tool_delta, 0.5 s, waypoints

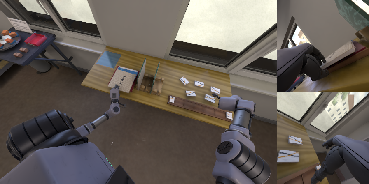R 652 647 213, 36 93 -1, 85 -32 41, 96, tips 15 -12 123, 26 105 124, 5 106 125, -16 106 122, -40 102 103. L -186 759 387, -7 66 75, 1 75 -66, 22, tips 15 -27 124, 22 -63 125, 5 -63 123, -12 -43 57, -28 -40 52. Base. Camera 797, 0 91 42, 100 0 0

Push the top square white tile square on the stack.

R500500500 L495509494496500500506t500501500i500494501m500495503r500502508l500502508 B500500500
